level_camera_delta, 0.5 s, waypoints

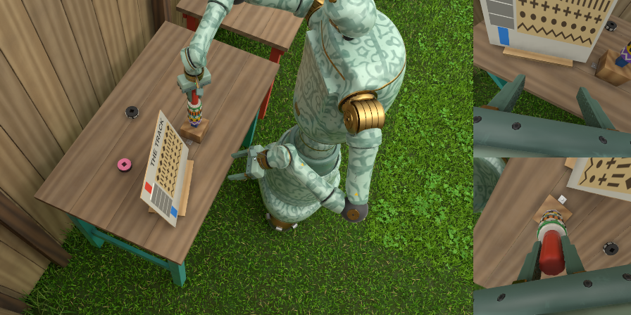R -51 1203 898, 1 100 -1, -88 0 -48, 29. L 102 1288 656, -78 62 9, 12 1 99, 80. Base. Camera 2171, 8 88 47, 100 -9 0

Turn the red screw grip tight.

R501502501501409500513 L500500500 B500500500
